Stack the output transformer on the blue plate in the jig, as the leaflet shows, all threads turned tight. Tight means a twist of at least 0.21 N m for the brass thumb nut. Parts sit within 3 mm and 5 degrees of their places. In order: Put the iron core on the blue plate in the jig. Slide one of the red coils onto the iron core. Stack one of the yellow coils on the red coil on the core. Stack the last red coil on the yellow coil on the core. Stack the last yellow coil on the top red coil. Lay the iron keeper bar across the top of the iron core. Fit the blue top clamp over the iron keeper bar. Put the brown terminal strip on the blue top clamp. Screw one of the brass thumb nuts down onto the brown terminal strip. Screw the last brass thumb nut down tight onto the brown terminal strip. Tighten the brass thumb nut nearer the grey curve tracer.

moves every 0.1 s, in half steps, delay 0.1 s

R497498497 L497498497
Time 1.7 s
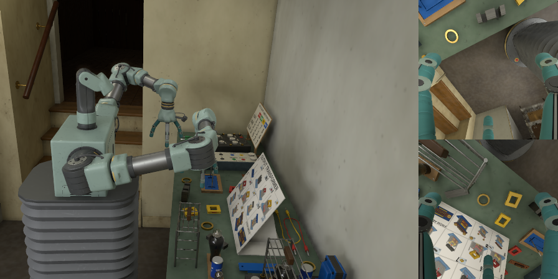C521 R504669581500600500487500599142t500418647i571541647m429541647e501614511 L462660654500600500514500401142t500582647i571459647m429459647e401595689

hold
L497498500500498500500
L494500505499492498500
L492502512499486498500
L490506516497480497500e482516507
L489510522497476497500e478516508
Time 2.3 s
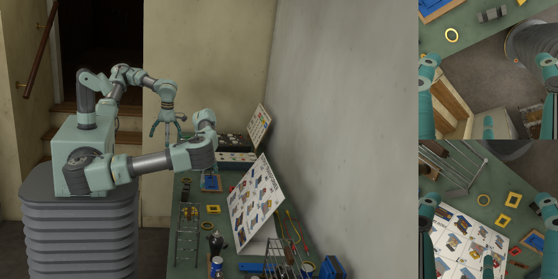C521 R505669581500600500487500599142t500418647i571541647m429541647e501614511 L461661656500600499518499402142t500582647i571459647m429459647e399597690

L488514526495470497500e474522509
L486518527493466498500e472532513
L485524528493462498500e470544517
L485530528490458498500e470550517
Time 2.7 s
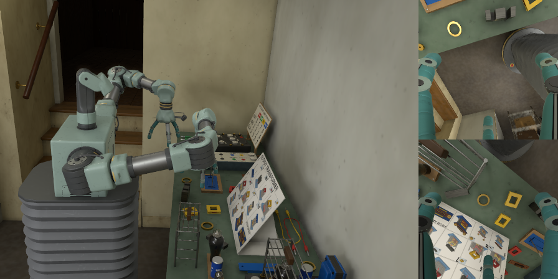C521 R504669581500600500487500599142t500418647i571541647m429541647e501614511 L460664660502600496535495406142t500582647i571459647m429459647e394602692

L485536526490456498500e470556517
L487542521487454500500e474560516
L490548516486452502500e480568517
L495552509484452503500e487572516
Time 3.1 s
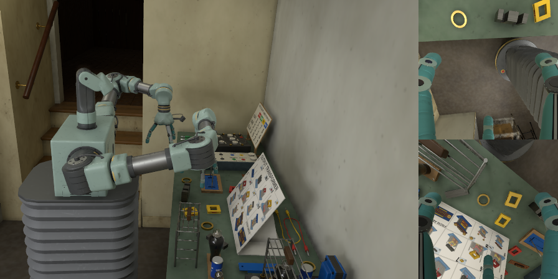C521 R504669581500600500487500599142t500418647i571541647m429541647e501614511 L458670664505599490557489419142t500582647i571459647m429459647e389612695

L500556500484454503500e497580515
L506560492485456504500e507584515
L513562481484458506500e517588514
L519562473485460507500e533586512
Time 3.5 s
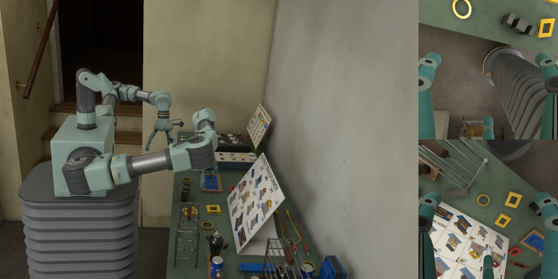C521 R504669581500600500487500599142t500418647i571541647m429541647e501614511 L459680665506598482577484438142t500582647i571459647m429459647e388625698

L527562464486464509500e543584508
Re499500506 L532558458489468512500e556578505
L538552452492472512500e568572503
L542546447495474512500e575556500
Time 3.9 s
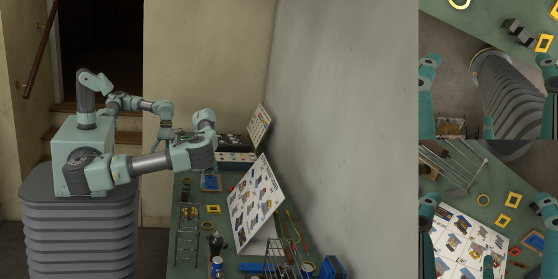C521 R504669581500600500487500599142t500418647i571541647m429541647e501613511 L463691659505597476589484457142t500582647i571459647m429459647e396638699

L543540446499476511500e581548495
L543534446503478510500e580536493
L543528449505482509500e585520489
L541522453509484508500e583510488
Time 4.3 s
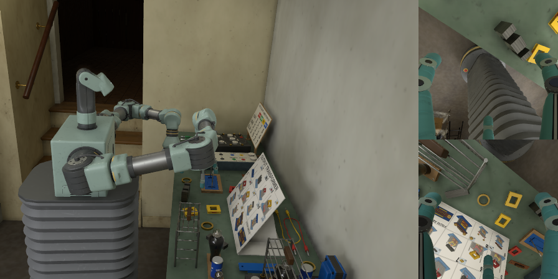C521 R505669581500600500487500599142t500418647i571541647m429541647e501613511 L471698651502597476595490469142t500582647i571459647m429459647e409644698

L541516458511484507500e584498485
L537510464515486506500e578496484
L535506471517486504500e572488484
L531502474517488504500e568482482
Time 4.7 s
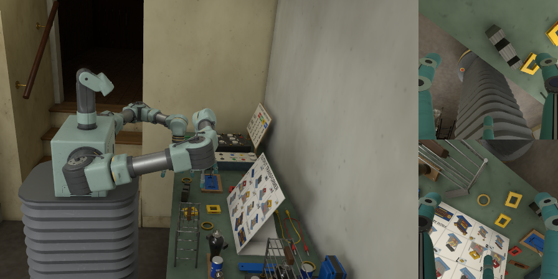C521 R505669581500600500487500599142t500418647i571541647m429541647e501614511 L477701645500598481597495477142t500582647i571459647m429459647e419644696

L529500481517488502500e563476482
L527496485517490502500e557470484
L522496489516490500500e547474484
L518494493516492500500e541474487
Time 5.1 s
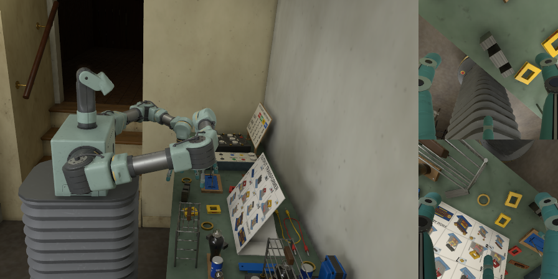C521 R504669581500600500487500599142t500418647i571541647m429541647e501614511 L483702642499600491599499484142t500582647i571459647m429459647e431639692

L515492496513492500500e532474489
L512494498512494498500
hold
L503494497504498499500
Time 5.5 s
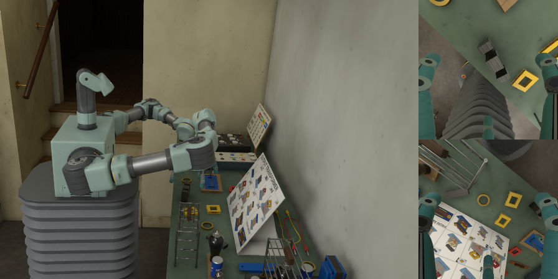C521 R504669581500600500487500599142t500418647i571541647m429541647e501614511 L485701642499600498599500488142t500582647i571459647m429459647e435636691

hold
hold
hold
hold
hold
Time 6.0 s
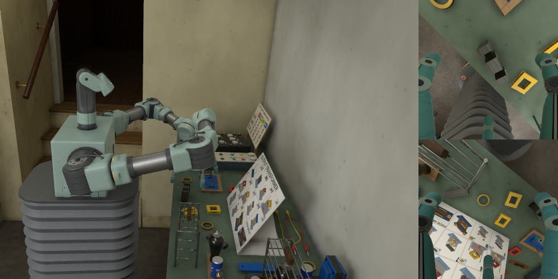C521 R504669581500600500487500599142t500418647i571541647m429541647e501614511 L486701642500600500599500489142t500582647i571459647m429459647e436635691

L497494497
L496494495
hold
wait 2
L497516497t500497500i498501500m502501500
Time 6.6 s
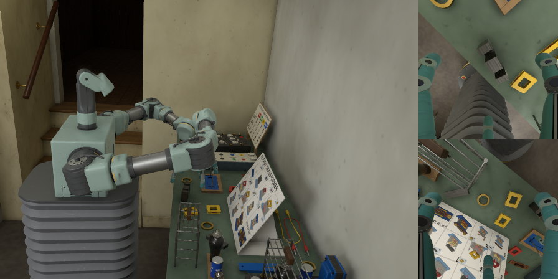C521 R504669581500600500487500599142t500418647i571541647m429541647e501614511 L486700641500600500599500489142t500582647i571459647m429459647e436635690

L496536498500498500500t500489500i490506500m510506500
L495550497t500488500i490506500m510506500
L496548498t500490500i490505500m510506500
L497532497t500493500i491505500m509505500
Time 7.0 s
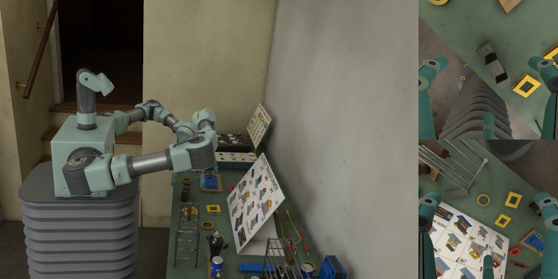C521 R504669581500600500487500599142t500418647i571541647m429541647e501614511 L485707641500600500599500490123t500570647i560465647m440465647e436639690

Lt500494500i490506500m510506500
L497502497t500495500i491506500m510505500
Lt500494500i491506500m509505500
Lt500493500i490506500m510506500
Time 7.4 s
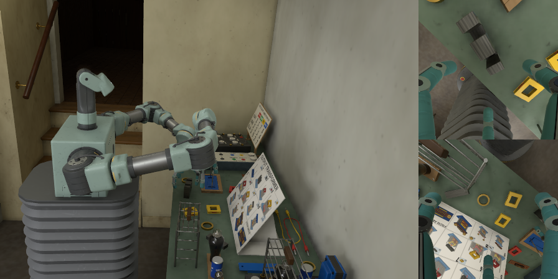C521 R504669581500600500487500599142t500418647i571541647m429541647e501614511 L485710641500600500599500489101t500562647i549472647m451471647e436640690

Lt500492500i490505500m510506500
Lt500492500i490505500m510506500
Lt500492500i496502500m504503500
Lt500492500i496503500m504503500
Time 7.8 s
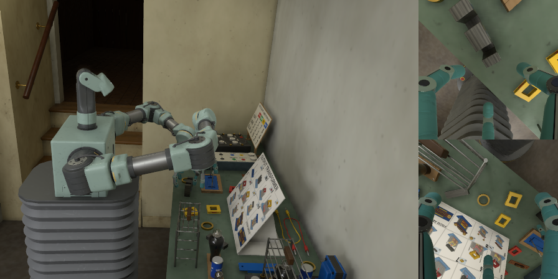C521 R504669581500600500487500599142t500418647i571541647m429541647e501614511 L485710641500600500599500490078t500552647i539477647m462478647e436640690

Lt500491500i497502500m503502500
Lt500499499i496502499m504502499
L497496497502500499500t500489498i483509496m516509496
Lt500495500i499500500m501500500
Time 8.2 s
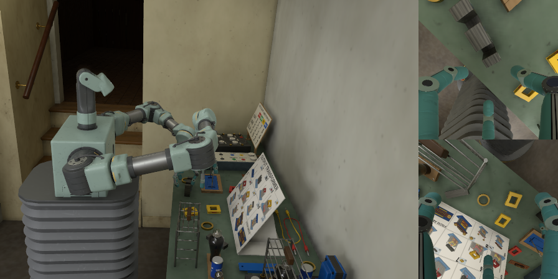C521 R504669581500600500487500599142t500418647i571541647m429541647e501614511 L485710641500600500599500490064t500545646i533481646m467481646e436640690

L499496508t500489499i490506498m510505498
L503496526t500501501i507496502m493496502
L508496550500498500500i506497501
L512498571
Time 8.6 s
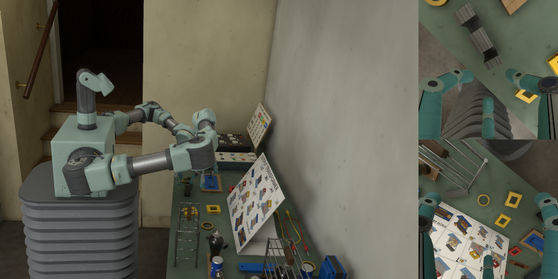C521 R505669581500600500487500599142t500418647i571541647m429541647e501614511 L486709645500600500599500490059t500540647i532481646m468482647e434639691

L513498575
L510498565
L506498542
hold
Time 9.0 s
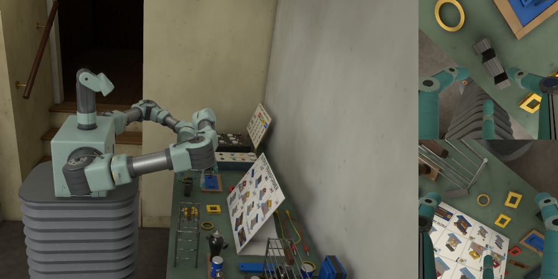C521 R504669581500600500487500599142t500418647i571541647m429541647e501614511 L488710656500600500600500490065t500541647i535480647m465480647e429639693

L499496506502500499500
L499496498
hold
hold
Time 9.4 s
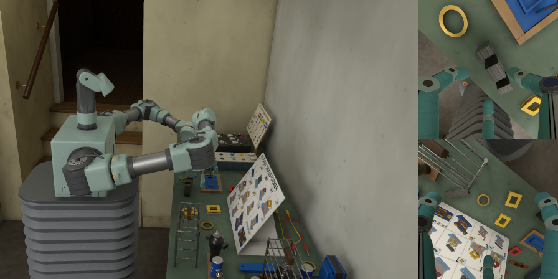C521 R505669581500600500487500599142t500418647i571541647m429541647e501614511 L488710657500600500600500490065t500541647i535480647m465480647e429639693

L497510497
L497524497
L497542497
L497550497
L497548497
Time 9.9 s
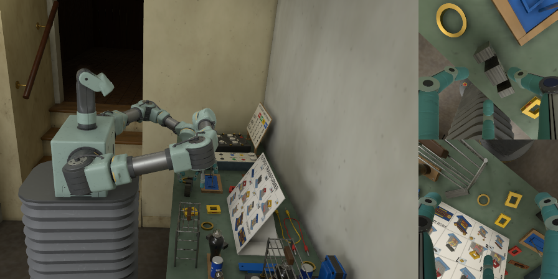C521 R504669581500600500487500599142t500418647i571541647m429541647e501614511 L488714657500600500600500490065t500541647i535480647m465480647e429641693

L499538498
L499520498
hold
hold
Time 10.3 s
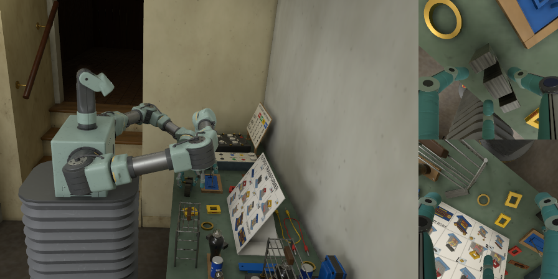C521 R505669581500600500487500599142t500418647i571541647m429541647e501614511 L488721657500600500600500490065t500541647i535480647m465480647e430644693

Lt500495500i496502500m504502500
Lm505503500
Lt500495500i496503500
Lt500494500i496503500m505503500
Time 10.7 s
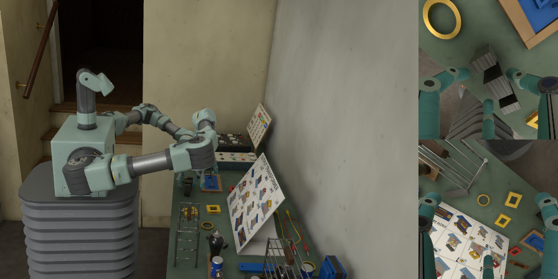C521 R504669581500600500487500599142t500418647i571541647m429541647e501614511 L488721657500600500600500490058t500537647i532481647m468482647e430644693

Lt500499500i496503500m505503500
Li495502500m505503500
Li495502500m505503500
L496498498i495502500m505503500
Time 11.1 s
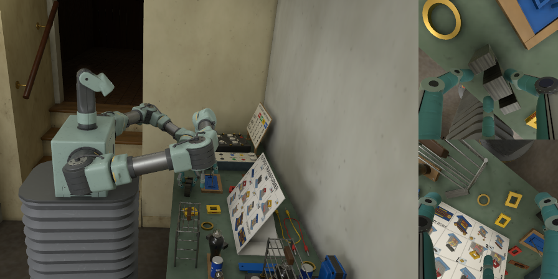C521 R505669581500600500487500599142t500418647i571541647m429541647e501614511 L488721657500600500600500490050t500536647i528484647m473485647e430644693

Li496503500m505503500
Li496503500m505503500
Li496503500m505503500
Li495502500m505503500
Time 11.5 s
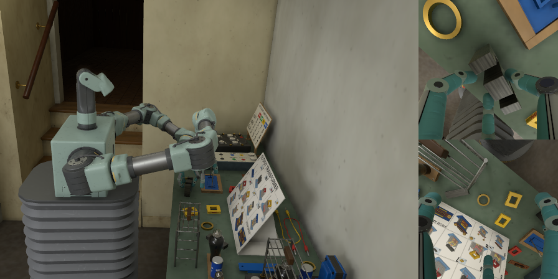C521 R504669581500600500487500599142t500418647i571541647m429541647e501614511 L488721657500600500600500490041t500537647i523487647m480488647e430644693

Li495502500m505503500
Li495503500m505503500
Li495503500m506503500
Li495503500m506503500
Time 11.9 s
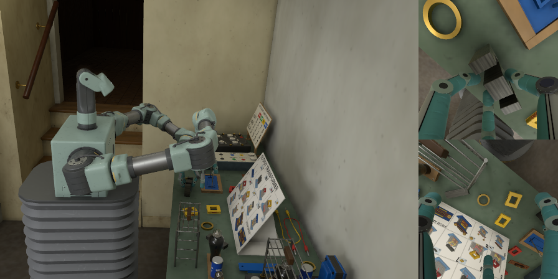C521 R504669581500600500487500599142t500418647i571541647m429541647e501614511 L488721657500600500600500490033t500537647i517490647m485492647e430644693

Li495503500m506503500
Li495503500m506503500
Li495503499m506504499
Li495503500m506504499
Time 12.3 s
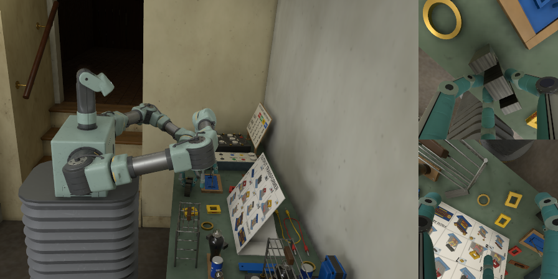C521 R504669581500600500487500599142t500418647i571541647m429541647e501614511 L488721657500600500600500490024t500537647i512493647m492494648e430644693

Li495503500m504503499
Li496503500
hold
Lt500486496i485509489m517511488
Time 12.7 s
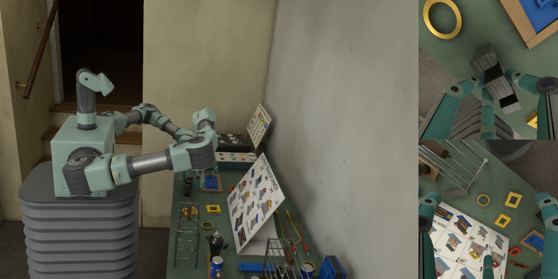C521 R504669581500600500487500599142t500418647i571541647m429541647e501614511 L488721657500600500600500490018t500536647i507496647m495496648e430644693

Lt500473490i472516476m530518474
Lt500465484i465520464m537522461
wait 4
L497492497
hold
hold
L501474502500498500500
L508456509
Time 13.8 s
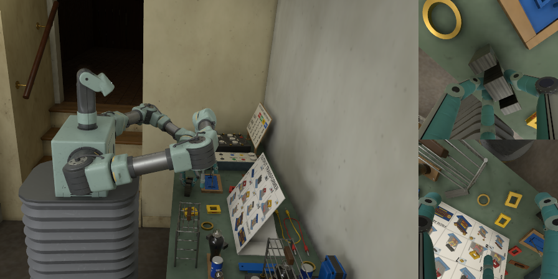C521 R505669581500600500487500599142t500418647i571541647m429541647e501614511 L488721657500600500600500490014t500534646i506496646m496496647e430644693

L529442528499494498500
L550442547500490497500e519472495
L569450567500486497500
L581462581503484497500
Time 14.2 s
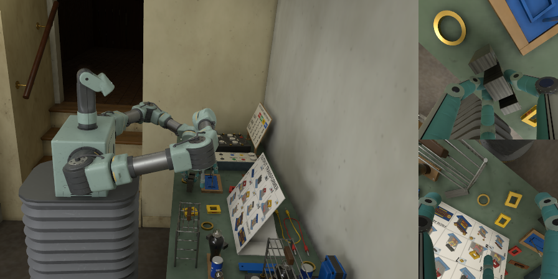C521 R504669581500600500487500599142t500418647i571541647m429541647e501613510 L493714663500600500600500494014t500534646i506496646m496496647e431640692

L584474586503484497500
L578484581503486497500
L562488563500488497500
L543490545500492497500
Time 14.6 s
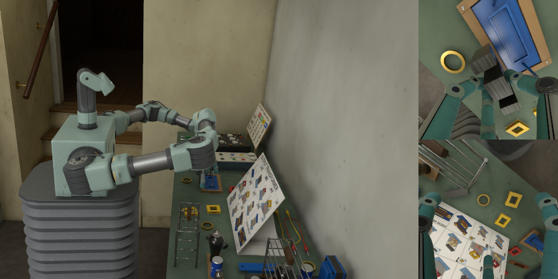C521 R505669581500600500487500599142t500418647i571541647m429541647e501613510 L507711677500600501600500503014t500534646i506496646m496496647e439639689

L522490523
L508490509503498497500
L500488500
hold
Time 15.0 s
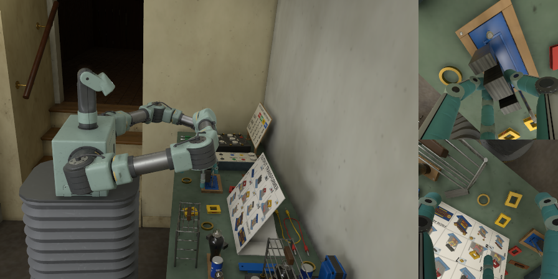C521 R505669581500600500487500599142t500418647i571541647m429541647e501613510 L511712681500600500600500506014t500534646i506496646m496496647e441639688

hold
hold
L510498497499500498500
L523506496
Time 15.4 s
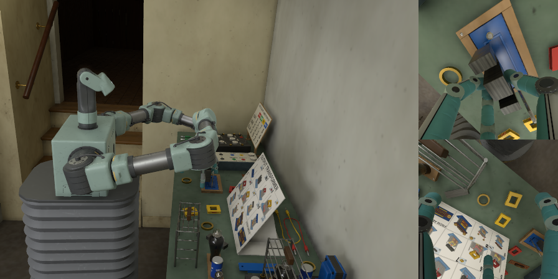C521 R505669581500600500487500599142t500418647i571541647m429541647e501613510 L512711681501600501600499506014t500534646i506496646m496496647e442639687

L529512497
L526512497499498498500
L516510497
L507510496
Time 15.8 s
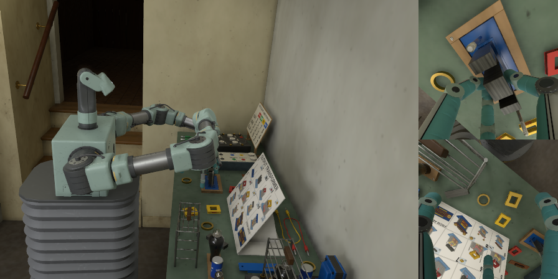C521 R505669581500600500487500599142t500418647i571541647m429541647e501613510 L517715681500600500600500507014t500534646i506496646m496496647e446641685

L500508497
L497506497
L497502497
hold
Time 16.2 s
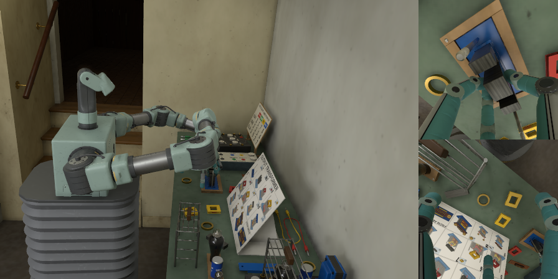C521 R504669581500600500487500599142t500418647i571541647m429541647e501613510 L517718681501600500600499507014t500534646i506496646m496496647e447643684

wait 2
L497498497t500475490i473516476m529518473
Lt500491498i490506494m511507493
Lt500501500i501500500m499500500
Lt500502500i502499500m498499500
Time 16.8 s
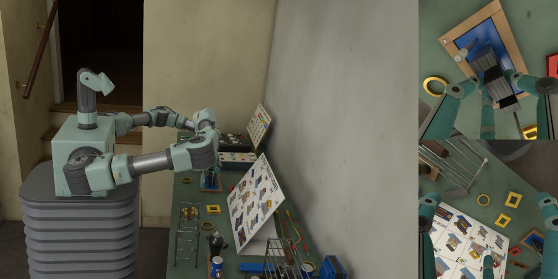C521 R504669581500600500487500599142t500418647i571541647m429541647e501613510 L517718681501600500600499507016t500535646i506496646m496496647e447643684

Lt500503500i502499500m497499500
Lt500503499i503498499m497498499
Lt500512500i517490500m482491499
Lt500515500i528484499m467482497
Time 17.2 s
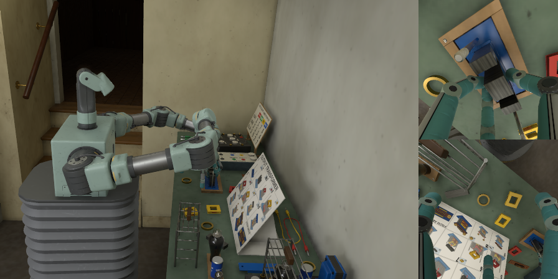C521 R505669581500600500487500599142t500418647i571541647m429541647e501613511 L517718681501600500600499507024t500539646i509494646m492494647e447643684

Lt500510500i523487500m474486499
Lt500502500i514493500m485492500
L496492498t500496500m496499501
L496478498t500494501m500500501
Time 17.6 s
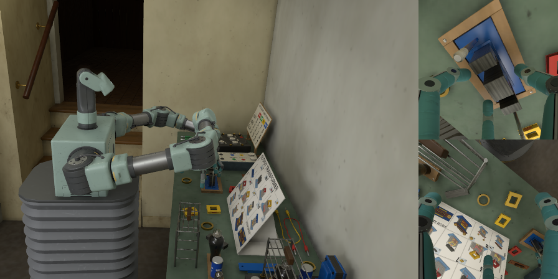C521 R504669581500600500487500599142t500418647i571541647m429541647e501613511 L517718681501600500600499507070t500551646i533481646m465480646e447643684

L496456498t500504500i509495500m492496500
L493430495t500504500
L485412492t500502500
L463410481i503498500m497498500
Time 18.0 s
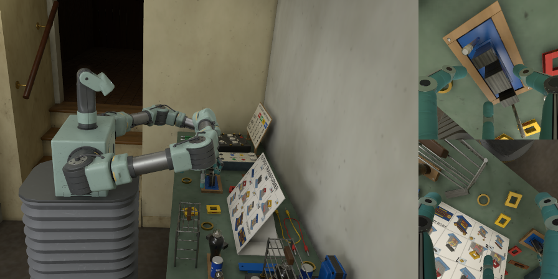C521 R505669581500600500487500599142t500418647i571541647m429541647e501613511 L517711681501600500600499507081t500551647i541477646m459477646e445639685

L440416472
L417426460
L403432456
L397434451500500503500
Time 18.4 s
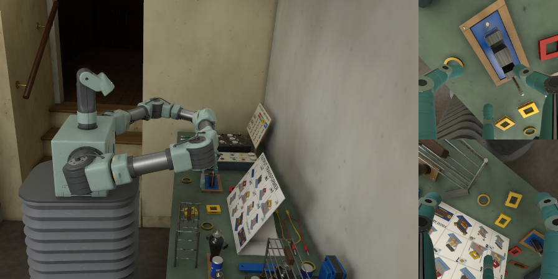C521 R505669581500600500487500599142t500418647i571541647m429541647e501613511 L509700678502600500600498507083t500550647i543475646m457475647e438634689

L395436449
L399438451
L408444455
L425454463
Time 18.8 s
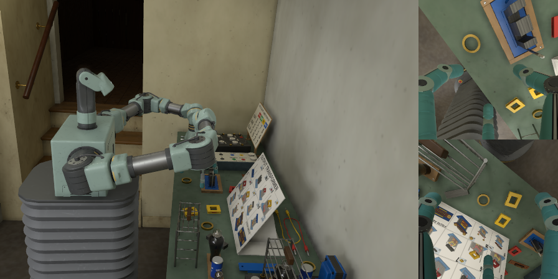C521 R504669581500600500487500599142t500418647i571541647m429541647e501613511 L492689670501600500600499507083t500549647i543475646m457475647e426630694

L446466472
L469480484
L485490492
hold
